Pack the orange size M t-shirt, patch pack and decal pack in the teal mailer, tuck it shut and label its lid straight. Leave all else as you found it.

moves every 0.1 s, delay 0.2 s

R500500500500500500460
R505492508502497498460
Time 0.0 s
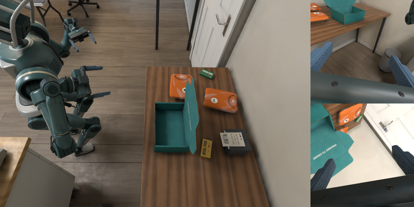C556 R446657382578538549468457584110e398703322 L396691479558524422419507442110e323741528

R513479520504492495460
R518467529507487491460
R519460533511484488460
R518456531515483486468
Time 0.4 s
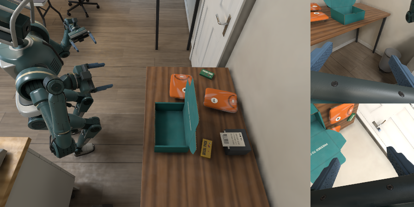C556 R451649390575530559456455578082e400697320 L396691479558524422419507442110e323741528

R517456527517483484500
R518459520521485484500
R519464512524488485500
R522472505526490486500
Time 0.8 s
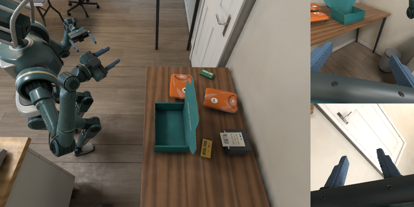C556 R459631402561497579430451552050e402693320 L396691479558524422419507442110e323741528

R525481499528493488500
R529492495529497492500
R534503493530500495500
R539515494529503499500
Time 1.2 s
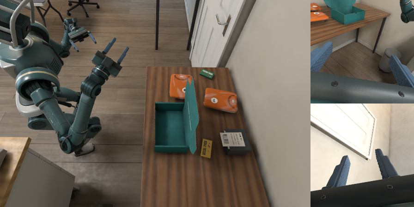C556 R470622402549456575418449524050e408705330 L396691479558524422419507442110e323741528

R542526496527505504500
R537530498523506506500e498526526
R530530501517506507500e494499491
R525529502513506507500e496487479
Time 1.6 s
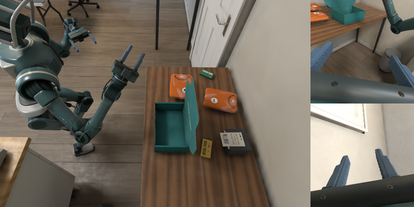C556 R487631400555432549420440507050e411722347 L396691479558524422419507442110e323741528

R526533503513507509500e500496496
R531542506513509513500e503508513
R531547511512509515500e505512520
R529549514511509516500e505512523
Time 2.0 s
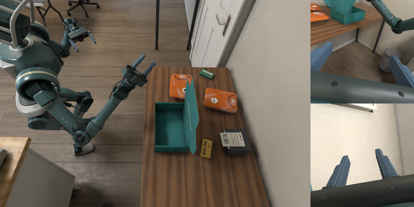C556 R499647401569434528430428502050e410721345 L396691479558524422419507442110e323741528

R526549516509508517500
R524551519507508518500
R521551521506508519500
R519551523505507520500
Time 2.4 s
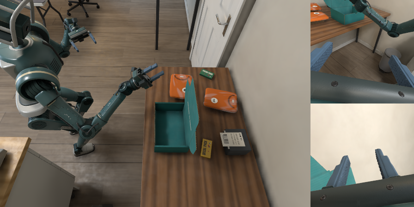C556 R510669408587451510451413499050e413726356 L396691479558524422419507442110e323741528

R516551524504507521500
R514552525503506522500
R511552527503505523500
R508552528502505524500
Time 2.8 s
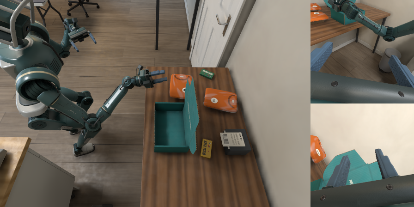C556 R518692419598480498480402497050e415730371 L396691479558524422419507442110e323741528

R505552529500504525500
R503553530500503527500
R500547528500502526500
R497538524499501523500
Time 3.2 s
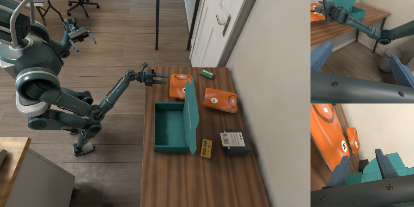C556 R520715431598518491518402495050e417730386 L396691479558524422419507442110e323741528

R497524515499500516500
R499510505
hold
hold
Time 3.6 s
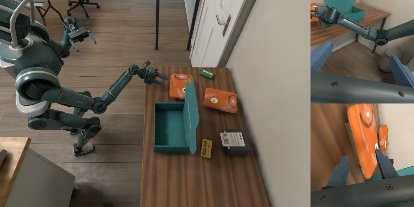C556 R519726438591541490540409496050e418727394 L396691479558524422419507442110e323741528

hold
R500500500
R502501499
R511507497
R520512495
R523512495
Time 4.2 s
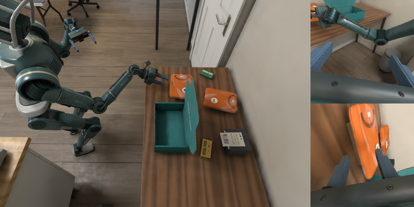C556 R520727438591540490540409496050e419727394 L396691479558524422419507442110e323741528

R522509496
R520506498
R517504499
R510502499
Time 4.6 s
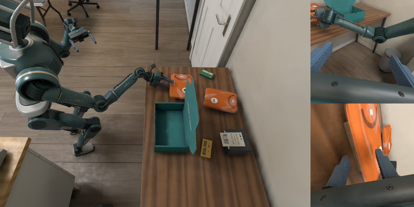C556 R530732436591540490540409496050e422722396 L396691479558524422419507442110e323741528

hold
R500499500
hold
R500500500500500500460
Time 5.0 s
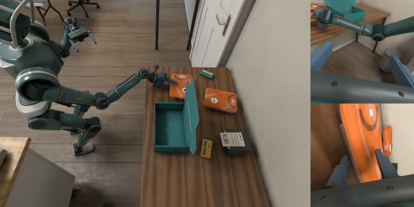C556 R534732435591540490540408496050e424720397 L396691479558524422419507442110e323741528

R500500500500500500460
R500500500500500500460
R500500500500500500460
hold
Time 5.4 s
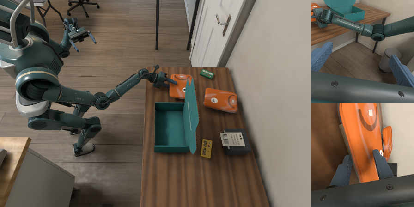C556 R534732436591540490540408496033e424720397 L396691479558524422419507442110e323741528

hold
hold
hold
R500504500500500502500
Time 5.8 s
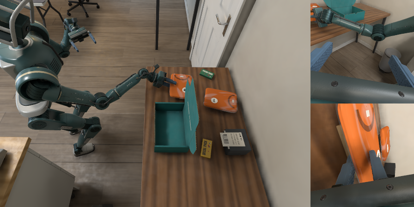C556 R534731436592538490538408496028e424721397 L396691479558523422419507442110e323741527

R499496499500500496500
R498486499499500490500
R496480500499500492500
R494475501500501497500
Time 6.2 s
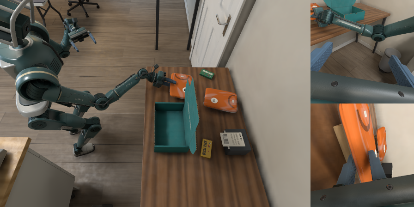C556 R533728435595530490530405497024e423722396 L396691479558524422419507442110e323741527

R491470501500500503500
R487467502502499509500
R474471506506496511500
R461476509509493511500
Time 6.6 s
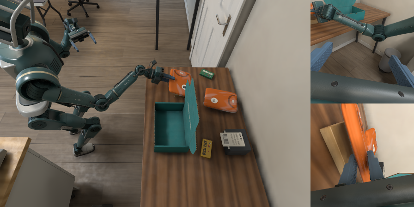C556 R529715436594533491533406496021e424721395 L396691479558524422419507442110e323741528

R457476500508493508500
R459473487506493505500
R466473473503495502500
R475475462501497499500
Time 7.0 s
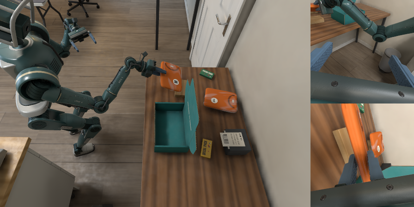C556 R512704436589546505546412490021e421724390 L396691479558523422419507442110e323741528

R484478454499498497500
R491481450497499497500
R496483447495501497500
R499486445495502497500
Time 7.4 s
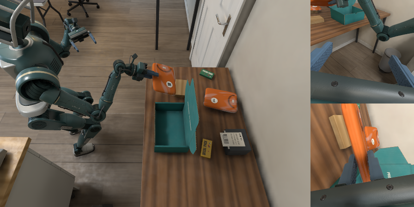C556 R503694417590544509544411493021e420726376 L396691479558523422419507442110e323741527

R503490445496502499500
R506493445496502500500
R508497445496502502500
R509500446497503505500
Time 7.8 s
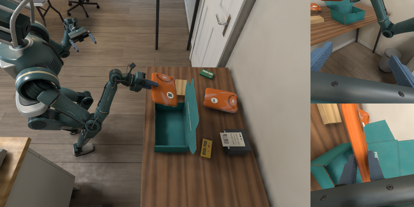C556 R505690390590543503543410499021e418723360 L396691479558523422419507442110e323741527

R511504446498503508500
R512508448498502510500
R511510457499502511500e503486488
R509509469501502510500e506488495
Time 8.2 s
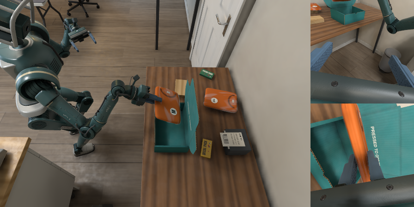C556 R509692370585553499553415500021e416717349 L396691479558523422419507442110e323741527

R505506484501501507500e504493497
R501501494
hold
hold
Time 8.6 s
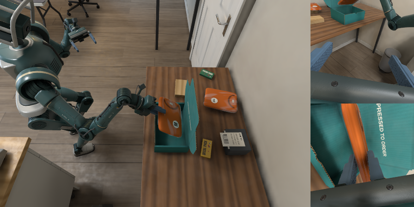C556 R511694361579562498562421498021e418714347 L396691479558524422419507442110e324742528

R504516500
R508533501500499499500
R511541501
R510539500
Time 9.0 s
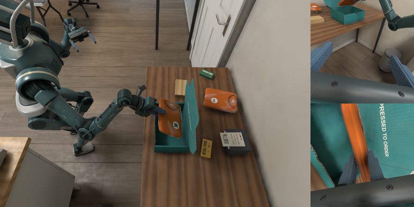C556 R513701362579561499561421499021e416717347 L396691479558524422419507442110e324742528

R507533501
R505524500
R504518500e496507505
R503516501e497506505
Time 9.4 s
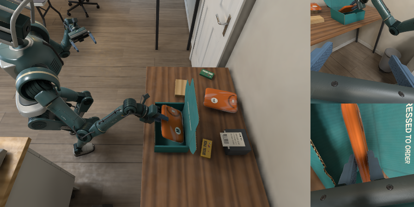C556 R516715362579561499561421499021e412723348 L396691479558524422419507442110e324742528

R502510500e498504502
Re499501500
hold
hold
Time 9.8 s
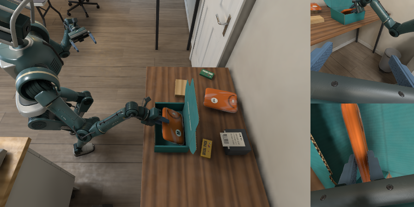C556 R517720362579561499561421499021e411724350 L396691479558524422419507442110e323741528

R500500500500500500540
R500500500500500500540
R500499500500499500540
R500499500500500500540
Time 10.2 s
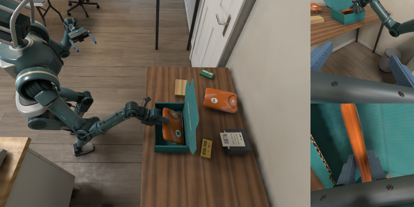C556 R517720362579561499561421499034e411724349 L396691479558524422419507442110e323741527

R500500500500500500540
R499501501500500500539
hold
hold
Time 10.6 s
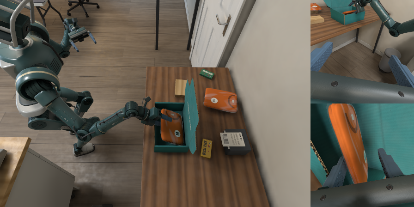C556 R517718361579561499561421499069e411724349 L396691479558523422419507442110e323741527

hold
hold
R502510501500500502500
R505510501500500512500
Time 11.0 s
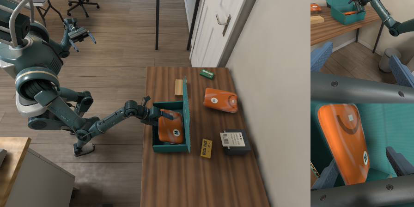C556 R517717361579561499561421499089e411723349 L396691479558523422419507442110e323741527

R507509501500500522500
R506507501500500526500
R503505500500500527500
R499511500500500527500
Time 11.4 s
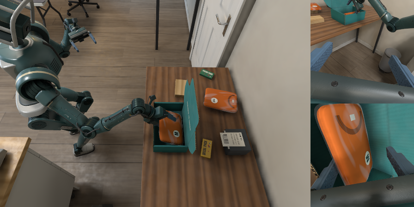C556 R519721362559581499581441499090e422713353 L396691479558524422419507442110e323742528

R497517500500500526500
R496516500500500522500
R497512500500500517500
R497509500500500513500
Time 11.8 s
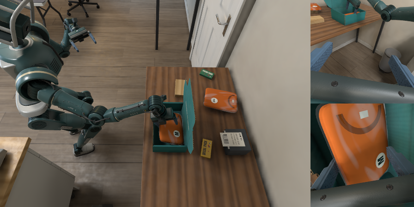C556 R518727362521598500598479499090e434696363 L396691479558524422419507442110e323741528

R499494500500500504500
R502475500500500494500
R503465499500500488500
R503463499500500487500
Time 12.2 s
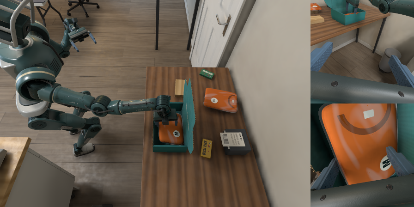C556 R518723362518598500598482499090e436689366 L396691479558524422419507442110e323741528

R504467501497502484500
R503473502493503480500
R498479507492500477500
R492482512494497475500e478538482
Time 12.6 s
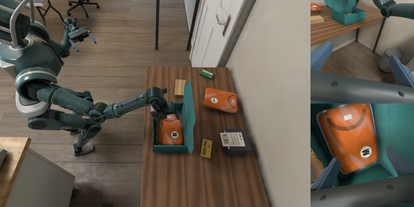C556 R520709362541591494591459499090e432697360 L396691479558524422419507442110e323741527

R484486520496492475500e473540481
R477489526498487476500e468538479
R469493532500482479500e465535480
R463496537501480483500
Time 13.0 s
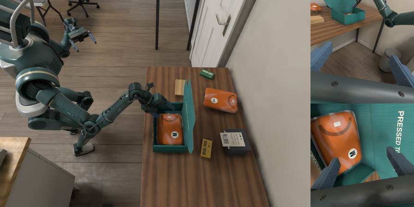C556 R513703370572569495569428512090e421713351 L396691479558523422419507442110e323741528

R459500539501479488500
R458502539501480493500
R457504538500480497500e478516495
R455504538500480501500e484511498
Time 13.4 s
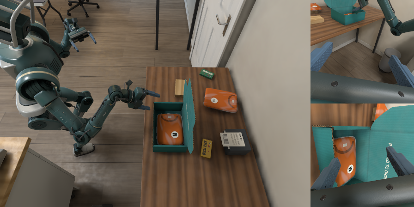C556 R496702386582554519548417528090e406724345 L396691479558524422419507442110e323741528

R454505537499481505500e492504497
R454505535498482508500e500499498
R452504535497482512500e509493500
R451502533496483516500e518487504
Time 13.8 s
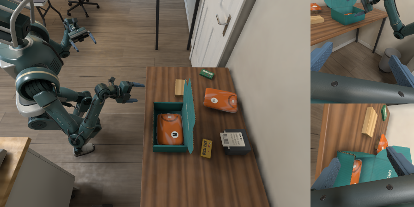C556 R476704402571558540542419542090e402727343 L396691479558523422419507442110e323742528

R456501528495485517500e522479499
R465500521495488516500e521472491
R479500511497493511500e513478492
R492499504499497505500
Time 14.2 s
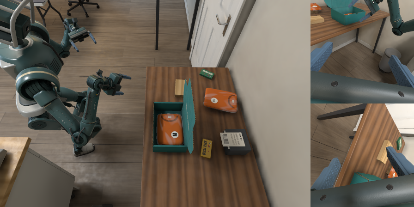C556 R457704414546574548549433556090e410719342 L396691479558524422419507442110e323742528

hold
hold
hold
R500500500
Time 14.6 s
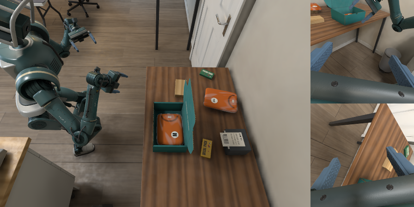C556 R455704415542577549550436558090e411717341 L396691479558524422419507442110e323741527

B501499499
B505496496
B512491490
B519486484
B525481479
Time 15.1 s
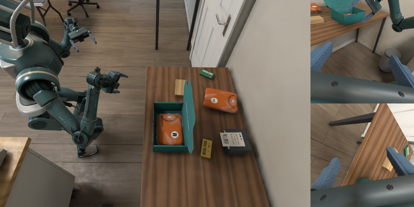C556 R456704413542576548550436558090e413717339 L398691478557523421418507443110e328741527

B531476475
B536472470
B539468466
B543465463
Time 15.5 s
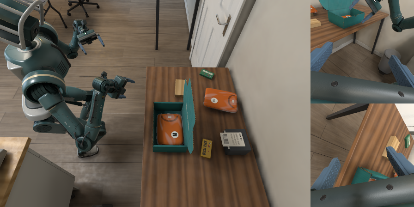C556 R469704401546577545554436554090e421717329 L415691470552523418415507448110e351741523

B545464462
B547463460
B547462459
B547462460
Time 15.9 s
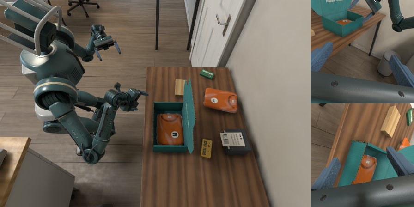C556 R488704379550577540560436548090e433717312 L443691453542523412409507458110e385741512

B545464462
B543466463
B540468466
B535472470
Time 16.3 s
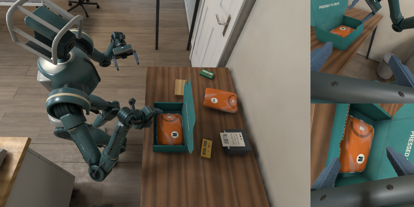C556 R506704352555577534565436540090e443717293 L470691431531524408405507470110e420741498

B531476474
B525480479
B519485484
B512491489
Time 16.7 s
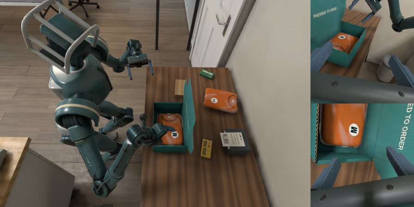C556 R517704332558577529569436534090e448717280 L488691414523524405403507478110e442741486

B506496495
hold
hold
hold
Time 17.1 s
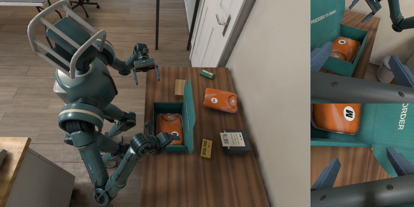C556 R520704325558577527570436532090e449717277 L493691408520524405402507481110e447741482

hold
L515503508502496501476
L532506517504492501500
L542509523505489502500
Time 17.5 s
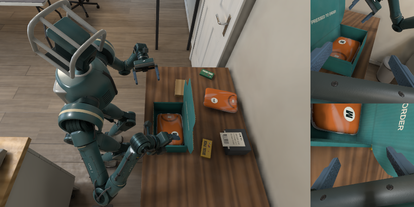C556 R520704326558577527569436532090e449717277 L493691409521524405402507480110e447741483

L545510525505488502500
L548511527505488502500e510492506
L547511527505488503500e512492504
L546511527505488503500e512491505
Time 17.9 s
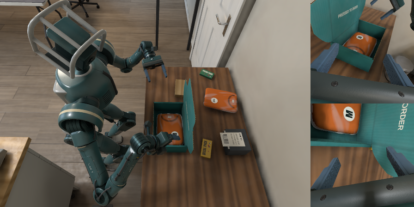C556 R520704325558577527569436532090e449717277 L512695419535531412406506465086e451737487

L546512528505488503500e513490506
L545512529504489504500e514490505
L544512529504489505500e515489504
L544513529504489505500e516487503
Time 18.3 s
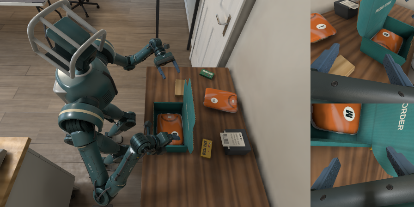C556 R520704325558577527569436532090e449717277 L533700431547540421414504450086e457733489

L544513530504489505500e517486503
L543514530505489506500e518485502
L542514530505489507500e520483500
L542515531505489507500e521482499
